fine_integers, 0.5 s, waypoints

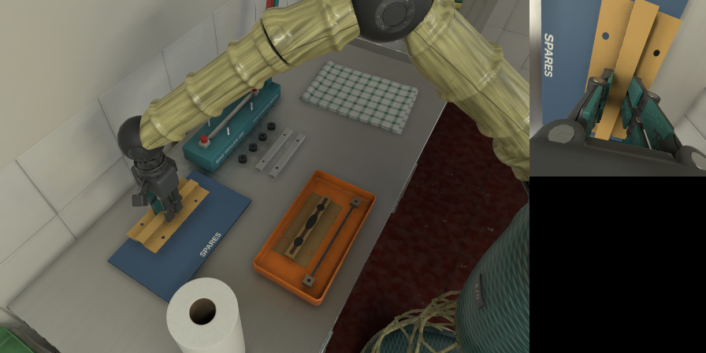R 865 -82 70, -1 0 -100, 95 -32 0, 24. Base. Camera 520 365 832, 15 -60 -78, -97 -23 -1
86517,-8217,7023,-25525,-18307,110,2354,0,0,0

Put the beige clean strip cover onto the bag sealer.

85395,-15160,12152,-25513,-18310,76,1659,2,0,4
